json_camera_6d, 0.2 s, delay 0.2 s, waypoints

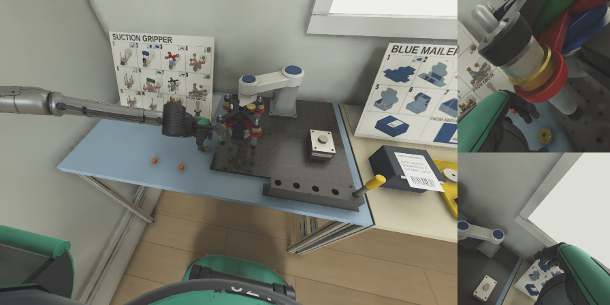R 288 -246 153, 3 60 80, 19 -79 59, 96, tips 15 -12 123, 21 106 124, 4 106 125, -13 107 122, -28 104 102. L -84 -35 599, 2 60 80, -21 79 -58, 45, tips 15 -17 124, 24 -77 125, 6 -77 125, -10 -40 66, -22 -39 59. Base. Head 11 45. Camera 479, -3 -60 -80
{"right": {"position": [0.288, -0.246, 0.153], "rotation": [-0.981, -0.133, 0.140, 0.190, -0.788, 0.586], "gripper": 0.096, "thumb": [0.015, -0.012, 0.123], "index": [0.021, 0.106, 0.124], "middle": [0.004, 0.106, 0.125], "ring": [-0.013, 0.107, 0.122], "little": [-0.028, 0.104, 0.102]}, "left": {"position": [-0.084, -0.035, 0.599], "rotation": [0.978, 0.153, -0.143, -0.208, 0.785, -0.584], "gripper": 0.045, "thumb": [0.015, -0.017, 0.124], "index": [0.024, -0.077, 0.125], "middle": [0.006, -0.077, 0.125], "ring": [-0.010, -0.040, 0.066], "little": [-0.022, -0.039, 0.059]}, "base": [0.000, 0.000, 0.000], "head": [0.194, 0.784]}

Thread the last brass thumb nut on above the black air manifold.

{"right": {"position": [0.288, -0.246, 0.152], "rotation": [-0.981, -0.136, 0.136, 0.191, -0.786, 0.588], "gripper": 0.096, "thumb": [0.015, -0.012, 0.123], "index": [0.021, 0.106, 0.124], "middle": [0.004, 0.106, 0.125], "ring": [-0.013, 0.107, 0.122], "little": [-0.028, 0.104, 0.102]}, "left": {"position": [-0.083, -0.029, 0.603], "rotation": [0.978, 0.152, -0.143, -0.207, 0.786, -0.582], "gripper": 0.040, "thumb": [0.015, -0.021, 0.124], "index": [0.024, -0.073, 0.125], "middle": [0.006, -0.074, 0.125], "ring": [-0.010, -0.041, 0.066], "little": [-0.021, -0.039, 0.058]}, "base": [0.000, 0.000, 0.000], "head": [0.194, 0.784]}
